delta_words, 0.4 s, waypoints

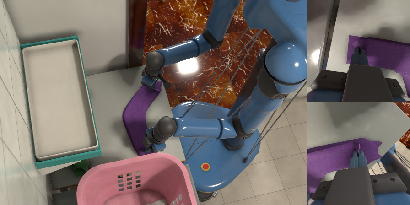R 94 1644 889, 0 100 0, 56 0 83, 4. L 79 1640 592, -28 96 -5, -37 -6 93, 4. Base. Camera 2514, 6 90 44, 100 -6 0

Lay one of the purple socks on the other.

R right 4 up 4 away 6 tipaway 0 open 47 L right 2 up 4 near 6 tipaway 0 open 25 B500500500
